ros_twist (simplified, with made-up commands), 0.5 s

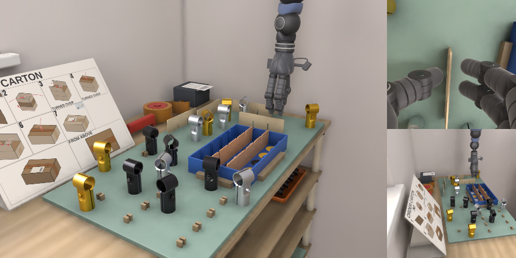R -63 -763 99, 8 2 -100, 99 14 8, 20, tips 0 -22 176, 15 20 178, -15 21 178. Base. Camera 949 -264 470, -70 -60 -38, -65 76 -1

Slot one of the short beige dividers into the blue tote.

twist: {linear: {x: 0.003, y: 0.000, z: -0.031}, angular: {x: 0.00, y: 0.00, z: 0.00}}
gripper: {position: 0.016}
thumb: {thumb_x: 0.000, thumb_y: 0.007, thumb_z: -0.002}
index: {index_x: 0.000, index_y: -0.008, index_z: -0.002}
middle: {middle_x: 0.000, middle_y: -0.005, middle_z: -0.001}
cmd_vel: {linear: {x: 0.000, y: 0.000}, angular: {z: 0.000}}
